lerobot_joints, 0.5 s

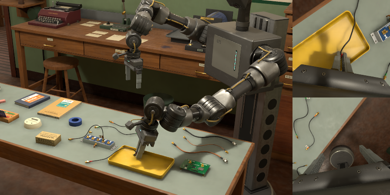R joints 116 11 -110 81 -79 28 158, 576 -123 152, 0 0 -100, 0 -100 0, 110. L joints 62 3 23 49 -52 -101 25, 743 291 20, 25 -12 -96, -19 -98 8, 7. Torso joints 612. Camera 1331 1505 849, -42 -82 -40, -89 45 2
{"right_j1.pos": 116.0, "right_j2.pos": 10.9, "right_j3.pos": -110.4, "right_j4.pos": 80.9, "right_j5.pos": -79.4, "right_j6.pos": 27.5, "right_j7.pos": 158.0, "right_grip.pos": 100, "left_j1.pos": 61.7, "left_j2.pos": 2.6, "left_j3.pos": 22.9, "left_j4.pos": 48.7, "left_j5.pos": -52.4, "left_j6.pos": -100.5, "left_j7.pos": 25.1, "left_grip.pos": 7, "t1.pos": 612.2}

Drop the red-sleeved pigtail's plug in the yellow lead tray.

{"right_j1.pos": 116.1, "right_j2.pos": 11.1, "right_j3.pos": -110.3, "right_j4.pos": 81.2, "right_j5.pos": -79.4, "right_j6.pos": 27.5, "right_j7.pos": 158.1, "right_grip.pos": 100, "left_j1.pos": 61.7, "left_j2.pos": 2.5, "left_j3.pos": 22.8, "left_j4.pos": 49.0, "left_j5.pos": -52.4, "left_j6.pos": -100.6, "left_j7.pos": 25.2, "left_grip.pos": 16, "t1.pos": 612.2}
